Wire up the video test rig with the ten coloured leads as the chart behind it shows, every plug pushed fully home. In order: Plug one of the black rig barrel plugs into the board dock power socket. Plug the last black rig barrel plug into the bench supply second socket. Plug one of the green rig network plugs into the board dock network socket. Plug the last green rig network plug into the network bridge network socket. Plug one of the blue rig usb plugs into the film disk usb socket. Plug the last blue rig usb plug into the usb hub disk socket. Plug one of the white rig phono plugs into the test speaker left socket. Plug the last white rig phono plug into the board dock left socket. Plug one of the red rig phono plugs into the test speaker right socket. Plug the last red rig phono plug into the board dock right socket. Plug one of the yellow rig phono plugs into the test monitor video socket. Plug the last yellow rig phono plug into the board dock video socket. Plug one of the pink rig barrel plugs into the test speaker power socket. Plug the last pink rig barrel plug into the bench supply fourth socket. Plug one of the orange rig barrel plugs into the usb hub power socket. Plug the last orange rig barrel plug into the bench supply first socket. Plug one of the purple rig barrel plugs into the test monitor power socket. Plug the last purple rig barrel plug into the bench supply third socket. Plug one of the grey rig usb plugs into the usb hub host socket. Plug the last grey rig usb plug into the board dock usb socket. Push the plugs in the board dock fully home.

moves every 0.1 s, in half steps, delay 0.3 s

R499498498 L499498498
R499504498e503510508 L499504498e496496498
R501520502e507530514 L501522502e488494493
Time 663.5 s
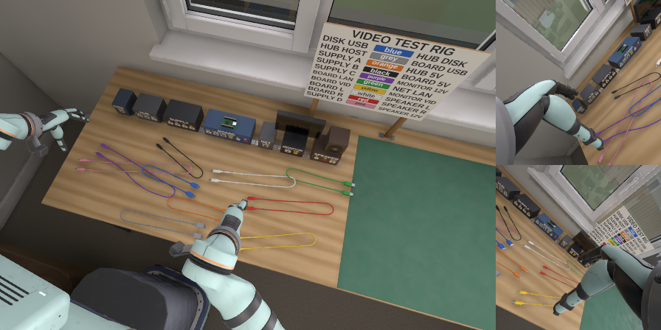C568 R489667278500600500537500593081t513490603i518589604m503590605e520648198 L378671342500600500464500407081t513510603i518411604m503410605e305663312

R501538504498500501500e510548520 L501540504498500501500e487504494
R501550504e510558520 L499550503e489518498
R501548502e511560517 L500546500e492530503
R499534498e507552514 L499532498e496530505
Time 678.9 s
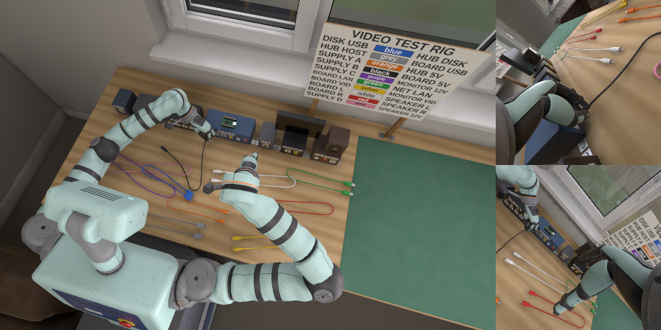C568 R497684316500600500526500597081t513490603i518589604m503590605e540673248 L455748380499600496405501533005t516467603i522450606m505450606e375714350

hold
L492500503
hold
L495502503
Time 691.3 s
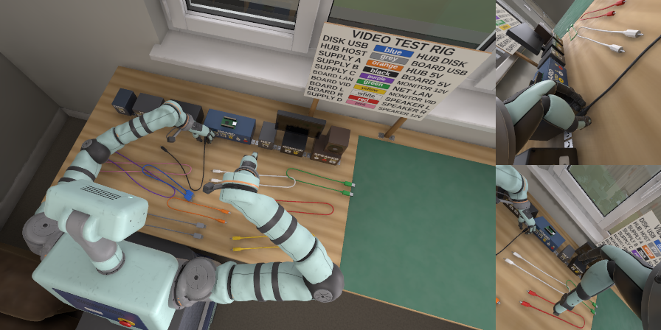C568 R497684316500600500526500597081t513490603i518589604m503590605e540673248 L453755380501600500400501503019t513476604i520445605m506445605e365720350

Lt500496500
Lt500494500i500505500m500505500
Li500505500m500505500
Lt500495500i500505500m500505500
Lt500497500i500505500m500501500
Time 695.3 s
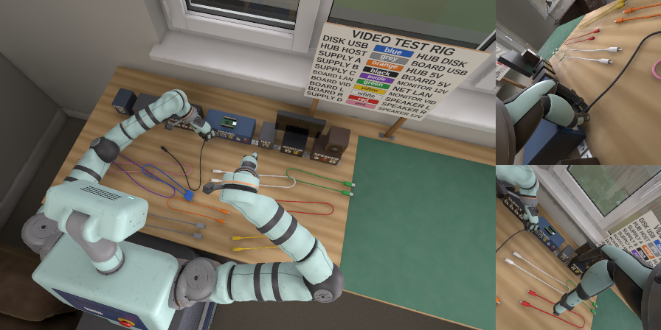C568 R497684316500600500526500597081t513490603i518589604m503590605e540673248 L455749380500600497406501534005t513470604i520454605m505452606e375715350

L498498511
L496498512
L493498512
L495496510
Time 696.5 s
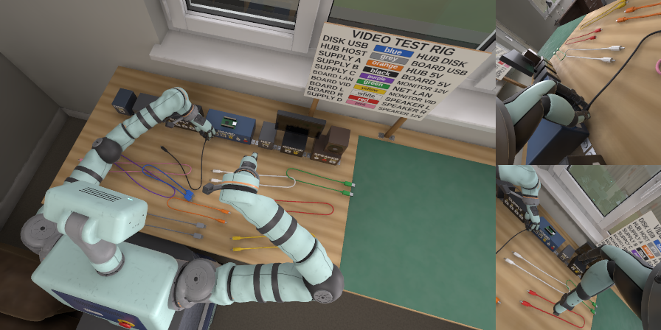C568 R497684316500600500526500597081t513490603i518589604m503590605e540673248 L456749382500600497406501535005t516468604i521451606m505451606e378713349

L492494495
L494496494
hold
hold
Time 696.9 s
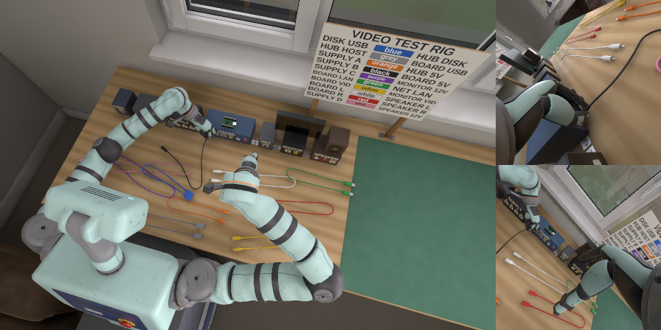C568 R497684316500600500526500597081t513490603i518589604m503590605e540673248 L455749382500600497406501535005t514468604i521452606m505450606e377714349

Li497511496
Lt501488495i498507497m500508496
Lt500500499i499499499m501500498
Lt499508500i500493499m501495499
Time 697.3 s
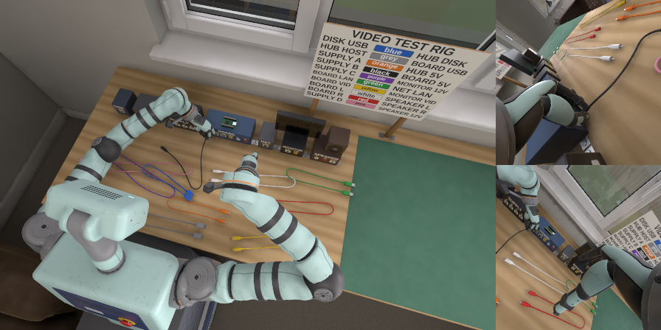C568 R497684316500600500526500597081t513490603i518589604m503590605e540673248 L455749382500600497406501534005t514468604i520452606m504450606e376714350

Lt499509500i500493499m501494499
Lt499508501i500493500m500495500
Lt500504500i500497500
Lt500501500m500499500
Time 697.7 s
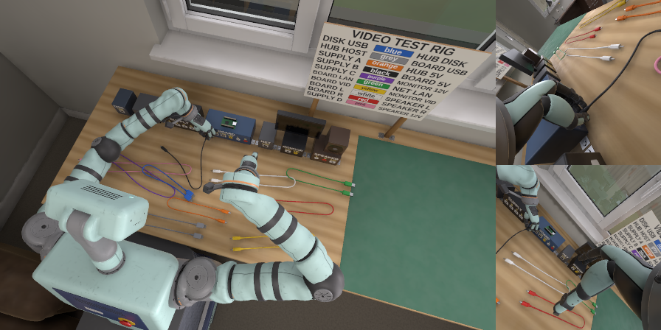C568 R497684316500600500526500597081t513490603i518589604m503590605e540673248 L455749382500600497406501534015t513474604i520447605m505446605e376714350

L498494497m500501500
L497476495m500501500
L498460489502498499500
L500450474506494498500
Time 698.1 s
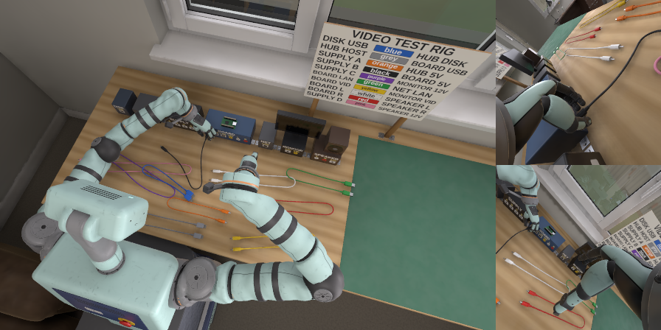C568 R497684316500600500526500597081t513490603i518589604m503590605e540673248 L455749382500600497406501534021t513477604i520444605m505444605e376714350

L503448460511490498500
L504458459509490496500e472486509
L504470466507492496500
L501482480503496498500
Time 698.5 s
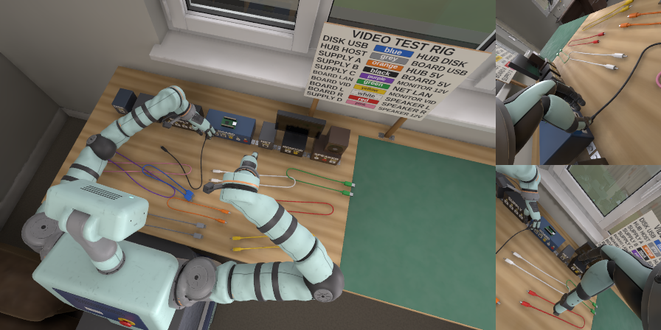C568 R497684316500600500526500597081t513490603i518589604m503590605e540673248 L456739377501600502405500530021t512477604i520444605m505444605e371711351

hold
hold
hold
hold
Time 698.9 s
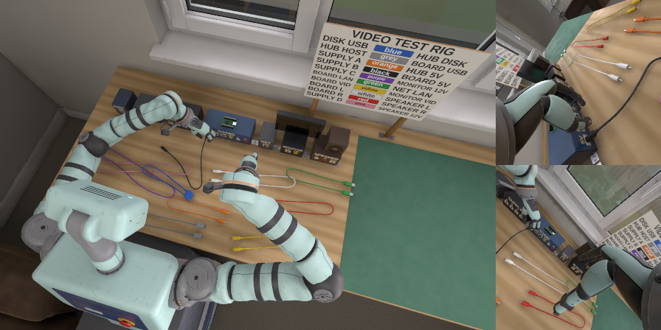C568 R497684316500600500526500597081t513490603i518589604m503590605e540673248 L457735373502600506404501526021t513477604i520444605m505444605e368709352

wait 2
L480498499500488500500
L460500500498474501500
L440504503497462499500
L425506506497450499500
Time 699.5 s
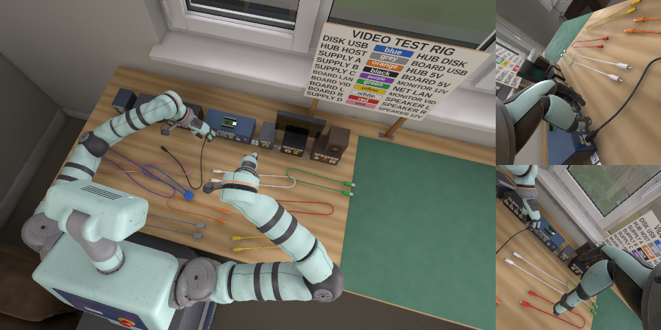C568 R497684316500600500526500597081t513490603i518589604m503590605e540673248 L456736373502600506403501525021t513477604i520444605m505444605e366709352

L411508506497440499500
L401510505497434499500
L396510506494432499500
L399508506494432499500
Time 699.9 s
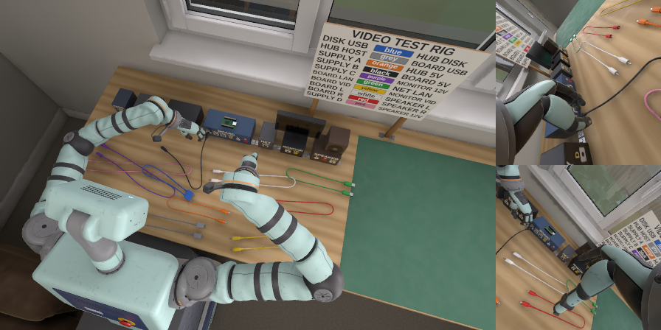C568 R497684316499600500526500597081t513490603i518589604m503590605e540673248 L442737374501600505400501492021t513477604i520444605m505444605e346709352

L411508506496440501500
L424508504496448501500
L441504505497460499500
L459502503498472501500
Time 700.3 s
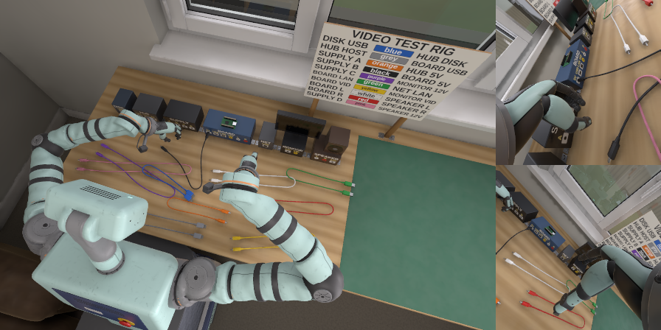C568 R497684316499600500526500597081t513490603i518589604m503590605e540673248 L420740375500600502418502443021t513477604i520444605m505444605e326706347

L478500500498486501500
hold
L499496498
hold
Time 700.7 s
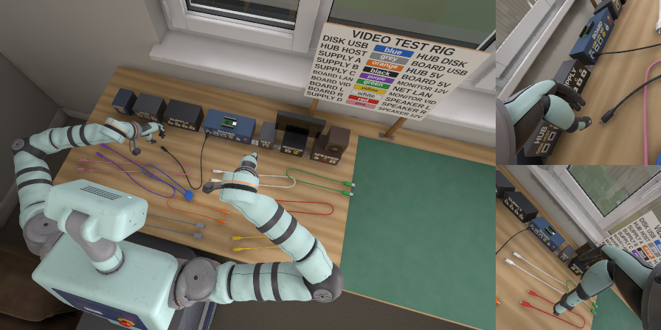C568 R497684316500600500526500597081t513490603i518589604m503590605e540673248 L408742375501600501436501423021t513477604i520444605m505444605e319703344

hold
L499498498
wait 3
L511490491500498500500
L522488483
L528496481500498500500
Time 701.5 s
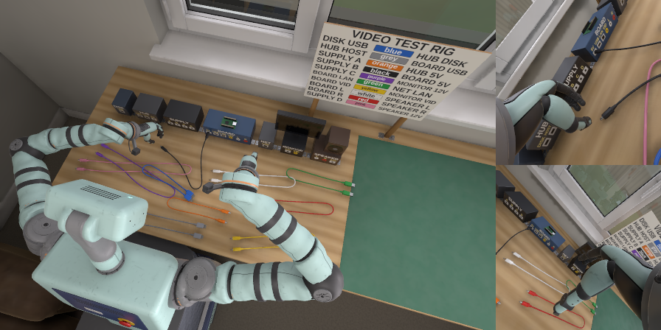C568 R497684316500600500526500597081t513490603i518589604m503590605e540673248 L408742376500600500436500423021t513477604i520444605m505444605e319703344

L525504484
L512502490
hold
L499498498
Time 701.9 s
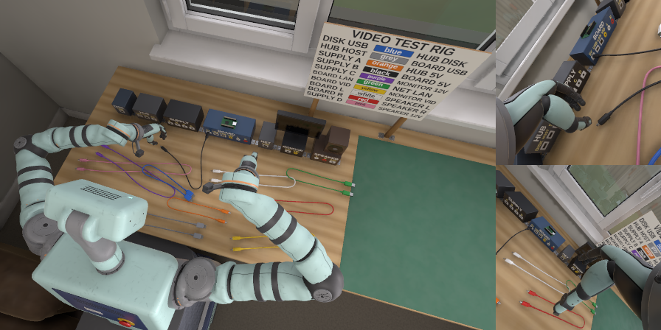C568 R497684316500600500526500597081t513490603i518589604m503590605e540673248 L413741373500600500437500422021t513477604i520444605m505444605e324703346

L499498498
hold
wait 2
L498512494
L496526491
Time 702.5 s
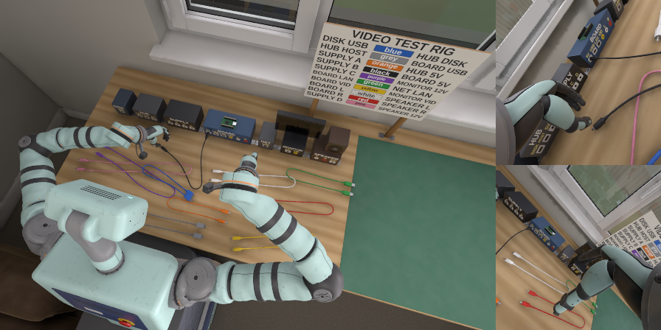C568 R497684316500600500526500597081t513490603i518589604m503590605e540673248 L414742372500600500437500422021t513477604i520444605m505444605e325704347

L495534489
L497536488
L499532491
L498528494
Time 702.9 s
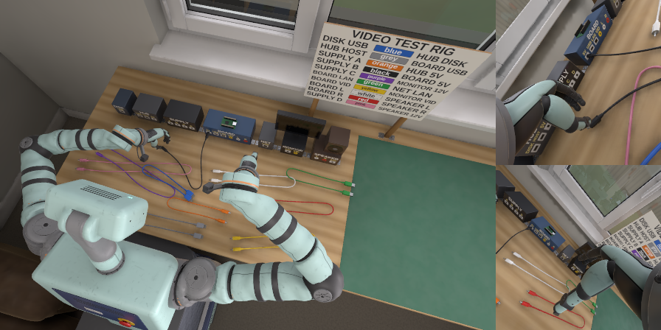C568 R497684316500600500526500597081t513490603i518589604m503590605e540673248 L414747371500600500437500422021t513477604i520444605m505444605e324707346

L498522497
L499514498
L499506498
L499500498
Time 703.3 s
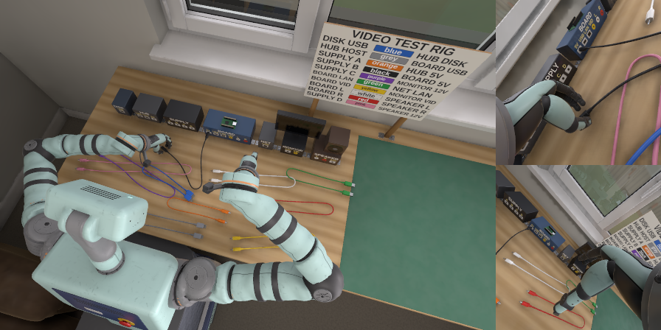C568 R497684316500600500526500597081t513490603i518589604m503590605e540673248 L414754369500600500437500422021t513477604i520444605m505444605e324711346

Li500499500
Lt501495499i500501500m500503499
Lt501491498i499504499m500505498
Lt501489497i499505499m500505498
hold
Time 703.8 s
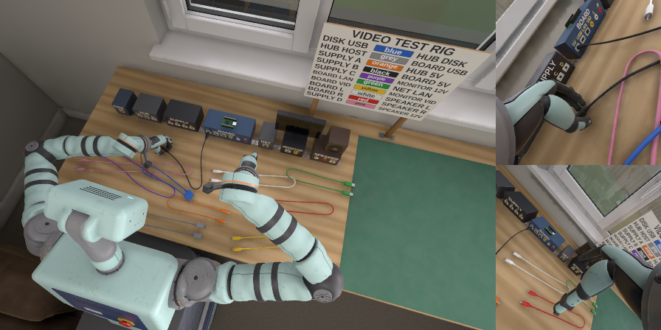C568 R497684316500600500526500597081t513490603i518589604m503590605e540673248 L414755369500600500437500422020t513477604i520444605m505445605e324712345

L499496498t499507502i501498501m500496502
Lt499510503m500495502
Lt499511503i501497501m500495502
Lt500505501
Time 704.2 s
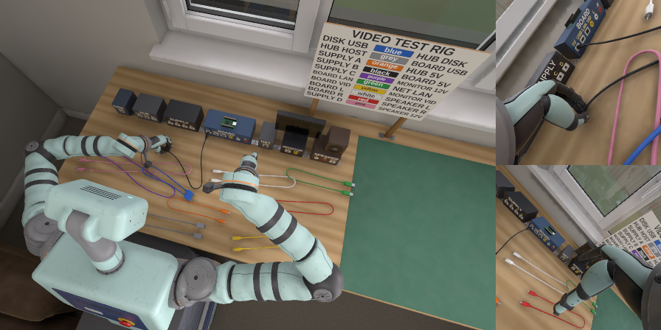C568 R497684316500600500526500597081t513490603i518589604m503590605e540673248 L414755369500600500437500422010t513470602i519448604m505448604e324712345

Lt500497500i500502500m500503500
Lt500493500i500505500m500506500
hold
Lt500494500i500505500m500506500
Lt500493499i500505500m500506499
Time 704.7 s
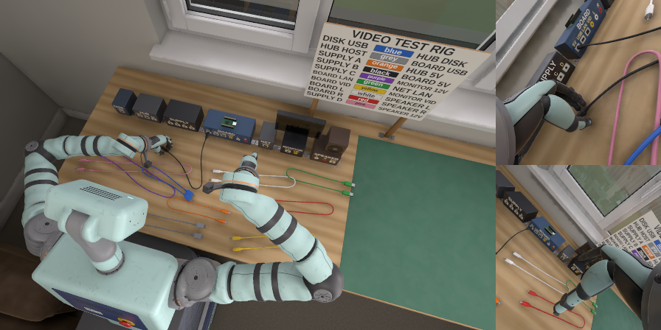C568 R497684316500600500526500597081t513490603i518589604m503590605e540673248 L414755369500600500437500422019t513477605i520446605m505445606e324712345

Lt500493499i500505500m500506499
Lt500498499i500505500m500501499
Lt500495498i499502499m500503498
Lt501487496i498504498m499506497
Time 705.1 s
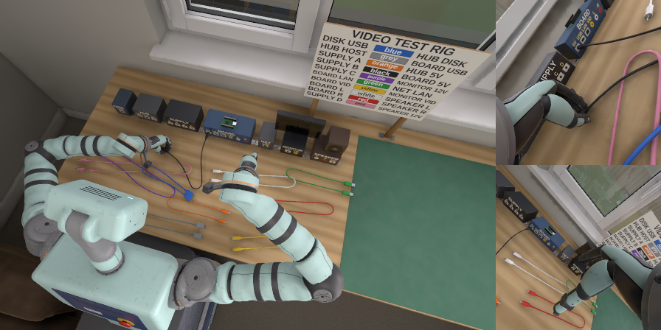C568 R497684316500600500526500597081t513490603i518589604m503590605e540673248 L414755369500600500437500422008t513472605i520452605m505451606e324712345

Lt502480493i498507497m499509496
L499494498t502478492i498508497m499510496
L499478498i498509496
L500458500500506500500
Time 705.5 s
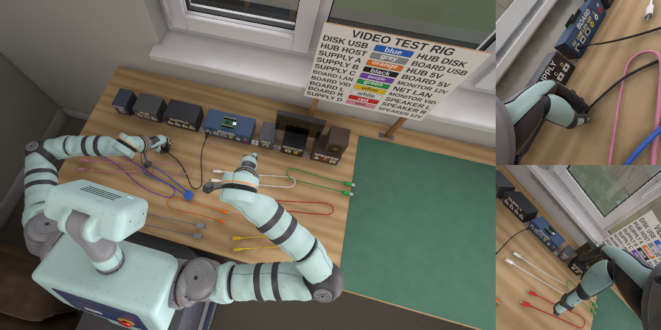C568 R497684316500600500526500597081t513490603i518589604m503590605e540673248 L414755369500600500437500422006t513471605i520453605m505452605e324712345

L503446505501526502500
L508446509503546501500
L509458513502558499500
L510472515500566500500
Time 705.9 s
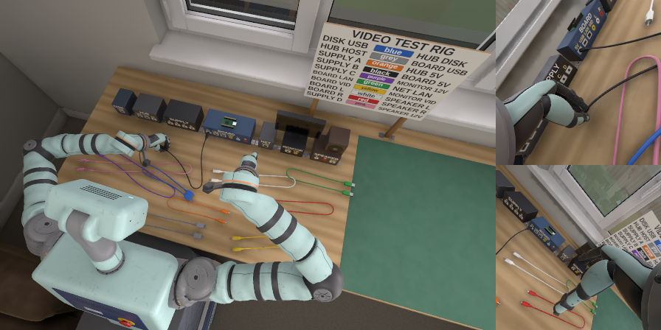C568 R497684316500600500526500597081t513490603i518589604m503590605e540673248 L414749370500600500433500425005t513470605i519453605m505452606e324707346

L510482515503570501500
L510488515503570501500
L510496515502570499500
L510504515502568499500
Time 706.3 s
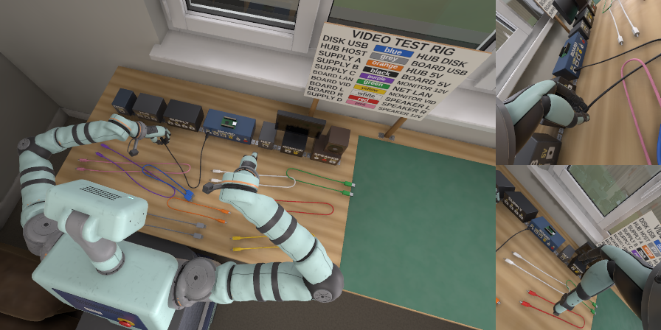C568 R497684316500600500526500597081t513490603i518589604m503590605e540673248 L416741373500600501407500463005t513470605i519453605m505452606e324707346

L511512517503560501500
L510522520503548501500
L509528521502528499500
L506530520502512499500
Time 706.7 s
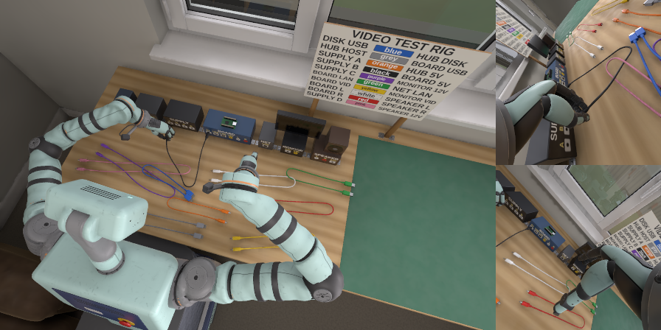C568 R497684316500600500526500597081t513490603i518589604m503590605e540673248 L419742377501600502401501514005t513470605i519453605m505452606e333711349

L502518511
L498504501
hold
hold
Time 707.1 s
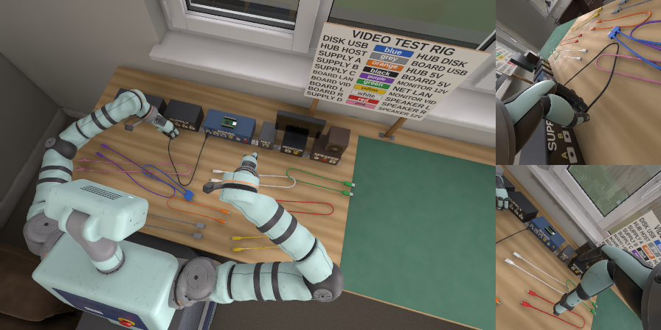C568 R497684316500600500526500597081t513490603i518589604m503590605e540673248 L421748382502600502406501533005t513470605i519453605m505452606e339715350

hold
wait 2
L503498512497502502500
L506500524492504503500
L506500524492504503500
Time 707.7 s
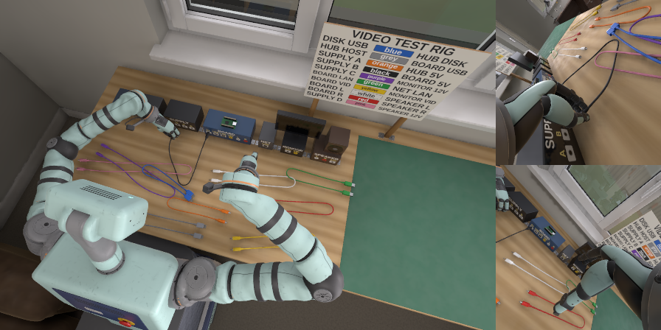C568 R497684316500600500526500597081t513490603i518589604m503590605e540673248 L421749382502600503405501533005t513470605i519453605m505452606e339715350

L506500520
L504498514
L502496511
L499496510
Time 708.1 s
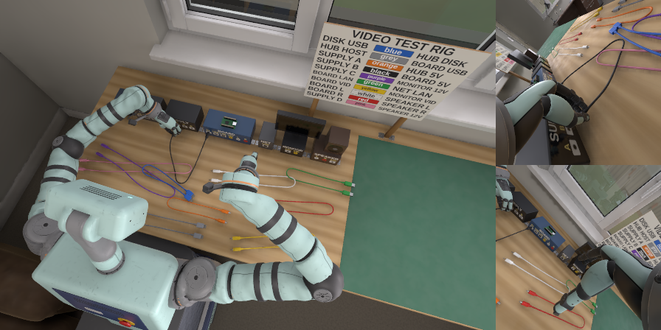C568 R497684316500600500526500597081t513490603i518589604m503590605e540673248 L422749387500600498406501535005t513470605i519453605m505452606e346714352

L496496512
L496496512
L499498513
L498498511
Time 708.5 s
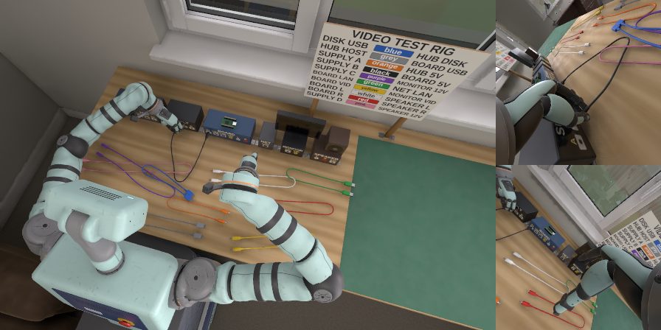C568 R497684316500600500526500597081t513490603i518589604m503590605e540673248 L423749389500600498406501535005t514469605i520453605m505451606e349713352

L495498510
L497496509
L501494504m499513494
L502496503
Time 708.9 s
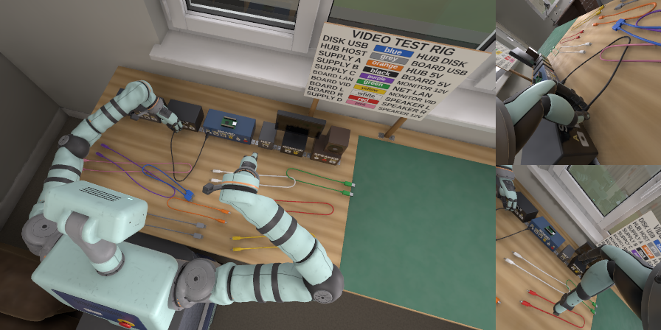C568 R497684316500600500526500597081t513490603i518589604m503590605e540673248 L423749390500600498406501535005t514468604i520452605m506450607e350713352

L502500503
L499502506
L495502508
L495498508
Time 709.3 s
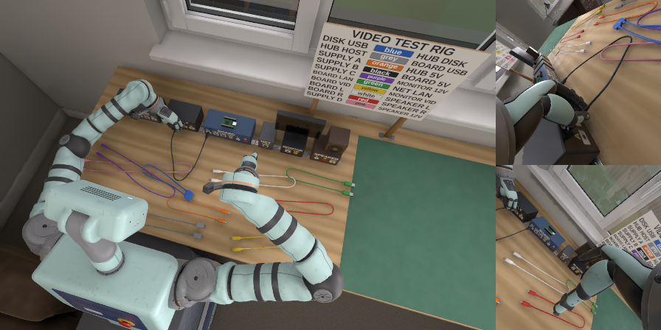C568 R497684316500600500526500597081t513490603i518589604m503590605e540673248 L423749391500600498406501535005t515468604i520451606m506451606e351713352

L495496508
L495496503
L495496496
hold
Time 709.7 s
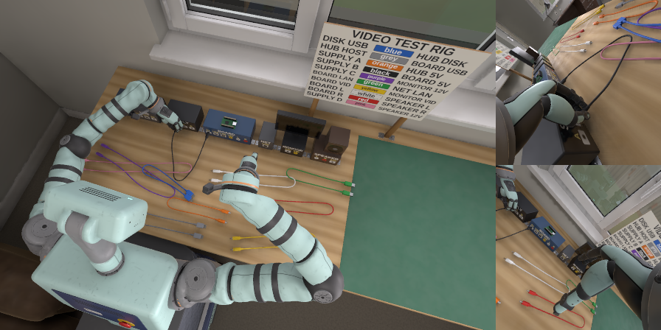C568 R497684316500600500526500597081t513490603i518589604m503590605e540673248 L423749391500600498406501535005t515468604i520451606m506451606e351713352

hold
hold
L496496498500500500500t501484494i499510497m499510495
Lt500493497i500503499m500504497
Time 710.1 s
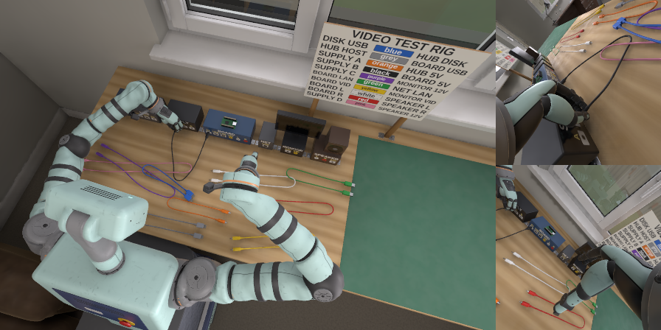C568 R497684317500600500526500597081t513490603i518589604m503590605e540673248 L423749391500600498406501535005t514468604i520451606m506451607e350713352

Lt499504499i500495499m500496498
Lt499508500i500493500m500494499
L497496499t499509500i500493499m500494499
hold
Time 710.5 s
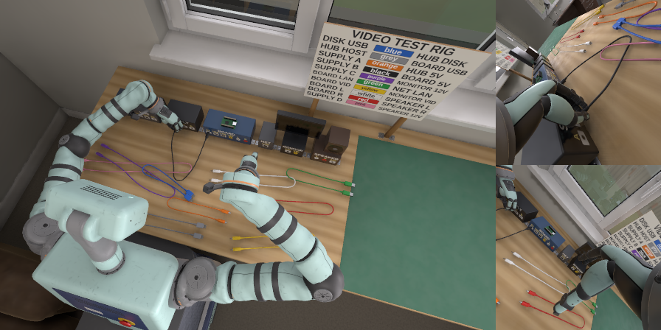C568 R497684316500600500526500597081t513490603i518589604m503590605e540673248 L423749391500600498406501535006t514469604i521451606m506450606e350713352

Lt500503500i500499500m500499500
hold
L497488495
L497468492
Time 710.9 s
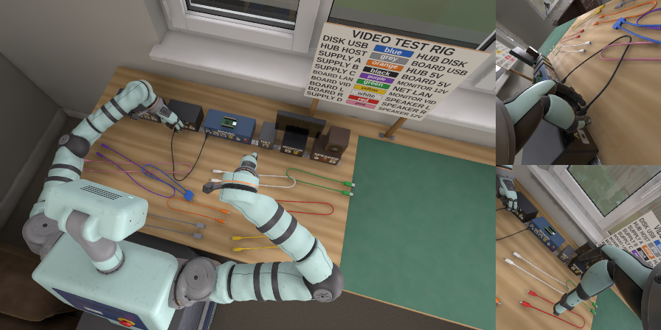C568 R497684316500600500526500597081t513490603i518589604m503590605e540673248 L423749391500600498406501535021t512477604i520444605m506444605e350713352

L500454481503496498500
L503448465508490497500
L504450459509488496500
L504460462508490497500
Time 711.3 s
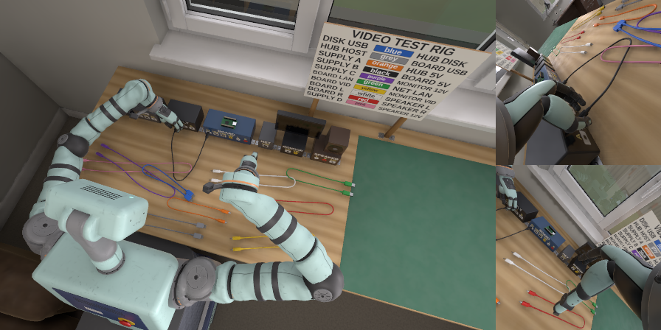C568 R497684316500600500526500597081t513490603i518589604m503590605e540673248 L423745390500600498406501535021t513478604i520445605m506444605e347711352

L504476473503492498500
L501488487502496499500
hold
hold
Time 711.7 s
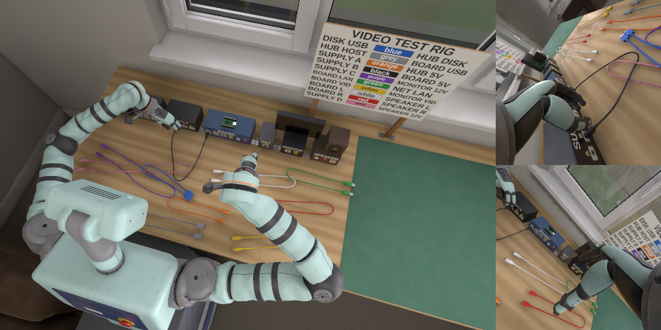C568 R497684316500600500526500597081t513490603i518589604m503590605e540673248 L424736382502600505404500527021t513478604i520445605m506444605e341708352

hold
hold
hold
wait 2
Ri501500500
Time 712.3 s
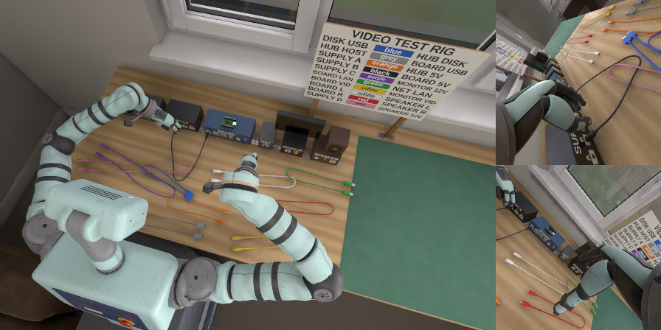C568 R497684316500600500526500597081t513490603i519589604m504590605e540673248 L424735381502600506403500526021t513478604i520445605m506444605e340708352

Rm501500500
Ri502500500m502500500
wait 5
R516508502t500505501i500492501m500494500
R538520506499500498500t500511501i500486501m500489500
R559532509499500496500t500512501i500486501m500488500
R573542512t500513500i500489500m500488500
R585550514499500496500t500511500i500489500m500488500
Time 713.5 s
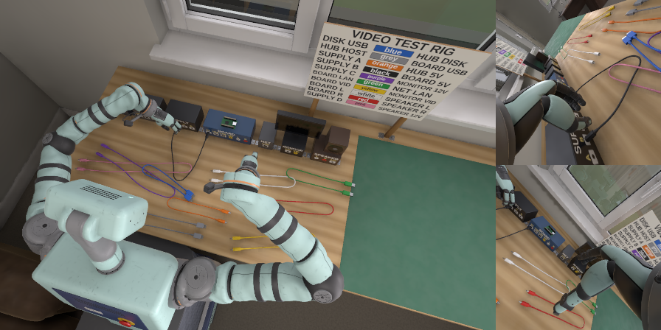C568 R499686317500600500526500597081t513492604i520584605m505587605e540674244 L424736381502600506403500526021t513478604i520445605m506444605e340708352

R595554517499502496500t500512500i500489500m500488500
R597556518501502494500t500513500i500489500m500488500
R600558518500500493500t500511500i500495500m500488500
R600558518t500509500i500494500m500495500
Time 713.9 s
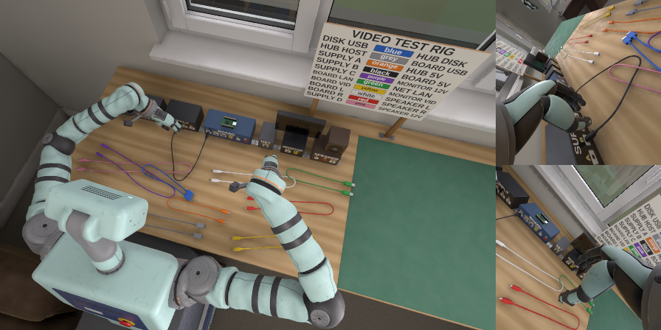C568 R517697321502600498526501597050t513507605i520569606m505571605e538673231 L424735381502600506403500526021t513478604i520445605m506444605e340708351

R597558518501502494500t500503500m500495500
R597558518500502493500t500499500i500498500m500499500
R599558519498500494500t500506499i500496499m500495499
R600558518500500493500t500502500i500499500m500499500
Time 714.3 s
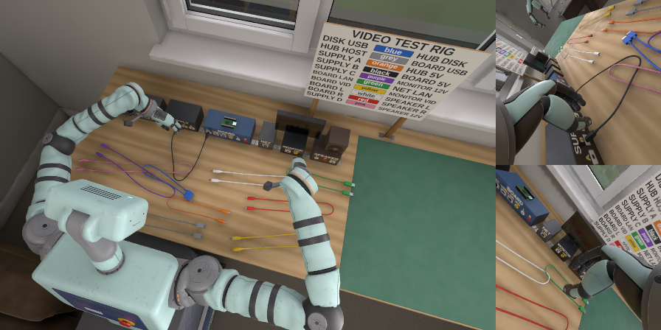C568 R539710326505600498526501596028t513519605i520560606m505560605e537673230 L424735381502600506403500526021t513478604i520445605m506444605e340708352

R597558518500502493500
R597558518501502494500t500499500i500501500
R596558519501500494500
R587552517500500493500
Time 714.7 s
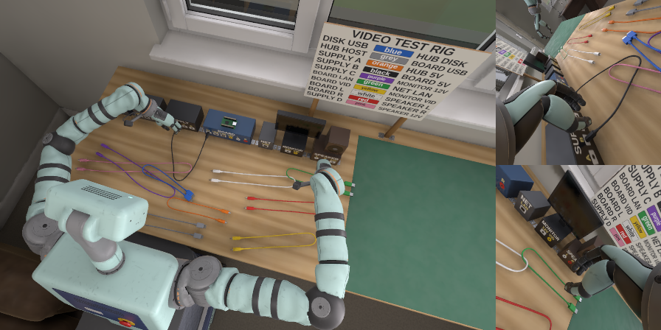C568 R562724330509600497527501596022t513522604i520557605m505557605e540677237 L424735381502600506403500526021t513478604i520445605m506444605e340708351

R575544516
R556534513499502496500e506528549
R539522508e504520538
R518506505
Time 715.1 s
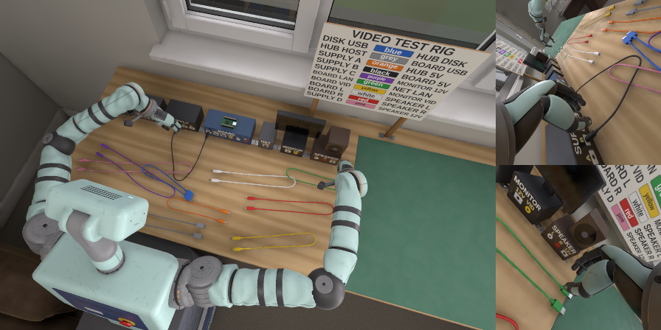C568 R583737334512599496527500596024t513521604i520558605m505558605e543685247 L424735381502600506403500526021t513478604i520445605m506444605e340708351

R503500501501500497500
hold
hold
hold
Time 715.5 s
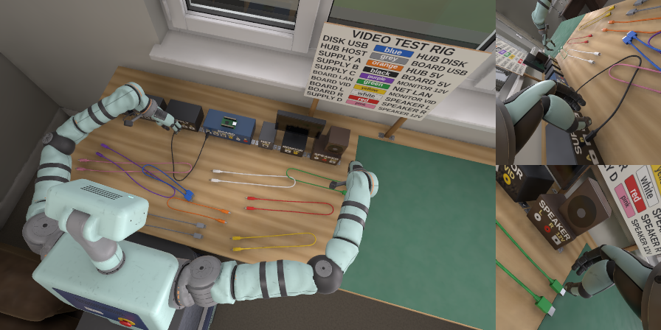C568 R590741336514599496527500596024t513521604i520558605m505558605e544687251 L424735381502600506403500526021t513478604i520445605m506444605e340708351

hold
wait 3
R496492498
R496490498
hold
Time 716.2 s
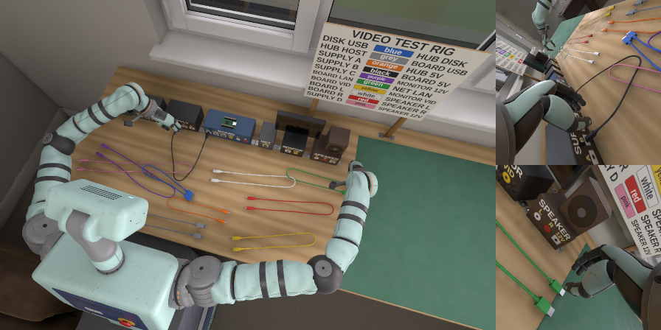C568 R590741336514599496527500596024t513521604i520558605m505558605e544687251 L424735381502600506403500526021t513478604i520445605m506444605e340708351

hold
R496498498
R495512496
R495528492
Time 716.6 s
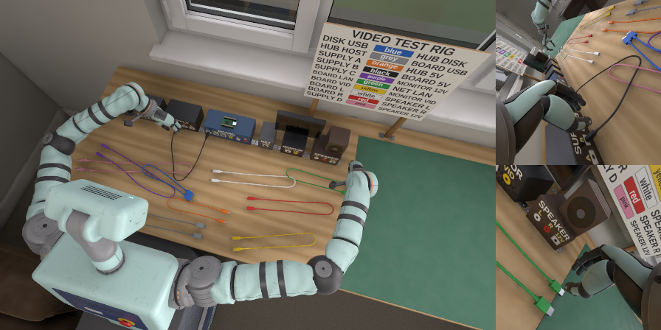C568 R590741336514599496527500596024t513521604i520558605m505558605e544687251 L424735381502600506403500526021t513478604i520445605m506444605e340708351

R495536489
R495536489
R496530493
R498522497
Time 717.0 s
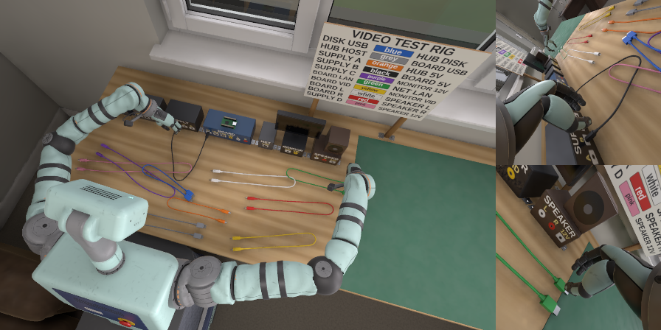C568 R590747335514599496527500596024t513521604i520558605m505558605e544688250 L424735381502600506403500526021t513478604i520445605m506444605e340708351

R498514497
R496508498
R497506499
R497504499
